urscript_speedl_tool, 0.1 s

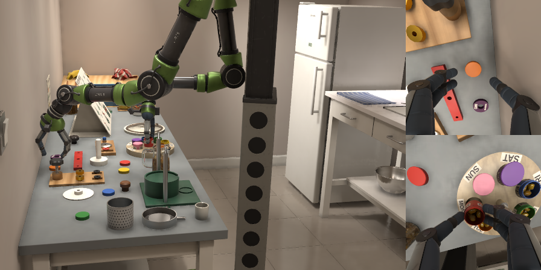R -208 590 1970, 1 100 0, 3 0 100, 30, tips 0 -23 145, 12 24 147, -12 24 146. L -543 597 1776, -1 100 0, -100 -1 6, 58, tips 0 38 146, 12 -36 147, -12 -37 147. Base. Camera 665, 1 28 96, 100 -3 0

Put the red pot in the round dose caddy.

speedl(in_tool([0.000, -0.001, 0.013, 0.00, 0.00, 0.00]), a=5) # right
rq_move(224) # right
set_thumb([0.000, 0.000, 0.000]) # right
set_index([0.000, 0.000, 0.000]) # right
set_middle([0.000, 0.000, 0.000]) # right
speedl(in_tool([0.000, 0.000, 0.000, 0.00, 0.00, 0.00]), a=5) # left
rq_move(133) # left
set_thumb([0.000, 0.000, 0.000]) # left
set_index([0.000, 0.000, 0.000]) # left
set_middle([0.000, 0.000, 0.000]) # left
set_base([0.000, 0.000, 0.00])
